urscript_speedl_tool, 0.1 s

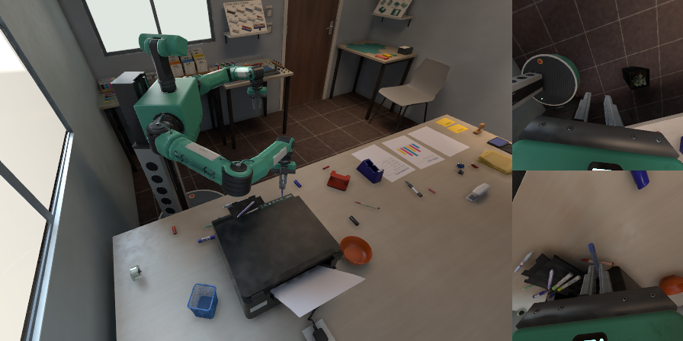R 110 822 804, -4 92 -40, 100 1 -8, 7. L -5 680 1357, 1 100 0, 100 -1 -3, 26. Base. Camera 927, -1 67 75, 100 2 0

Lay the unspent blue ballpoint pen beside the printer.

speedl(in_tool([0.153, 0.032, 0.134, 0.05, -0.08, 0.20]), a=5) # right
rq_move(255) # right
speedl(in_tool([0.003, 0.000, 0.001, 0.00, 0.00, 0.00]), a=5) # left
rq_move(195) # left
set_base([0.000, 0.000, 0.00])
